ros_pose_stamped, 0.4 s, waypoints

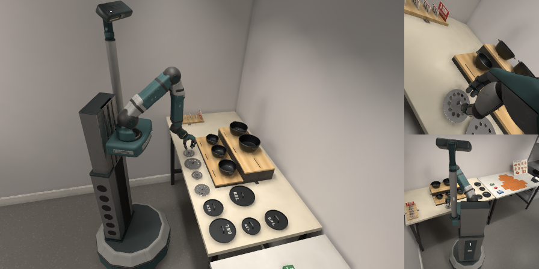R 371 270 62, 0 0 -100, 78 63 0, 26, tips 15 26 124, 23 67 126, 7 67 125. Base. Camera 538 -1120 1151, -5 82 -57, 99 11 7
pose: {position: {x: 0.3710, y: 0.2702, z: 0.0623}, orientation: {x: 0.430, y: 0.903, z: -0.002, w: 0.001}}
gripper: {position: 0.0259}
thumb: {thumb_x: 0.0149, thumb_y: 0.0262, thumb_z: 0.1238}
index: {index_x: 0.0234, index_y: 0.0673, index_z: 0.1255}
middle: {middle_x: 0.0068, middle_y: 0.0670, middle_z: 0.1251}
base: {forward: 0.0000, left: 0.0000, turn_left: 0.000}

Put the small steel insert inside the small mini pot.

pose: {position: {x: 0.3703, y: 0.2711, z: 0.0258}, orientation: {x: 0.430, y: 0.903, z: 0.001, w: 0.001}}
gripper: {position: 0.0257}
thumb: {thumb_x: 0.0150, thumb_y: 0.0261, thumb_z: 0.1239}
index: {index_x: 0.0234, index_y: 0.0665, index_z: 0.1253}
base: {forward: -0.0001, left: 0.0000, turn_left: 0.000}
